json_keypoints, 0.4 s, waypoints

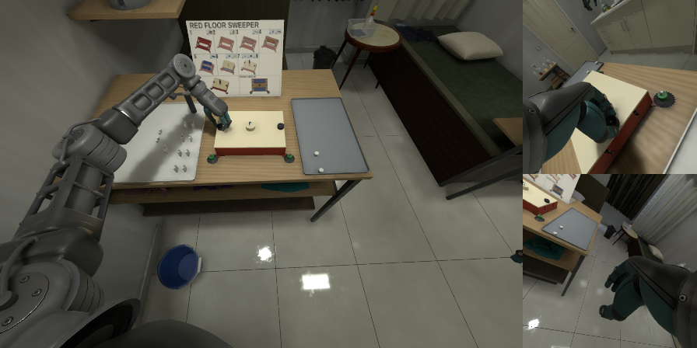R 451 -408 1076, 0 0 -100, 95 30 0, 36, tips 15 21 124, 24 72 126, 6 72 125, -10 41 66. L 583 431 915, 1 0 -100, -11 99 0, 19, tips 16 -30 124, 24 -64 125, 6 -64 125, -10 -43 56. Base. Head 29 61. Camera 217 32 1444, 42 23 -88, 49 -87 0
{"right": {"points": [450.7, -408.4, 1196.2, 424.2, -416.4, 1076.2, 477.5, -399.6, 1076.3], "thumb": [15.1, 21.5, 124.1], "index": [24.0, 72.4, 125.7], "middle": [5.9, 72.3, 125.3], "ring": [-9.9, 40.6, 65.6]}, "left": {"points": [582.3, 430.9, 1034.8, 580.8, 450.1, 914.8, 584.9, 411.6, 914.8], "thumb": [16.5, -30.4, 124.0], "index": [23.7, -64.0, 124.5], "middle": [6.2, -64.3, 124.9], "ring": [-9.9, -42.7, 55.6]}, "base": [0.0, 0.0, 0.000], "head": [0.509, 1.071]}

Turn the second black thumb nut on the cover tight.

{"right": {"points": [450.8, -408.7, 1196.2, 424.1, -416.7, 1076.1, 477.8, -399.8, 1076.3], "thumb": [14.7, 20.7, 124.3], "index": [24.0, 72.3, 125.7], "middle": [6.0, 72.8, 125.4], "ring": [-9.9, 40.5, 65.1]}, "left": {"points": [582.4, 430.0, 1034.6, 585.7, 441.7, 914.7, 580.0, 418.9, 914.6], "thumb": [15.9, -61.3, 110.0], "index": [21.5, -49.9, 119.4], "middle": [5.5, -49.0, 118.4], "ring": [-9.9, -42.1, 55.7]}}
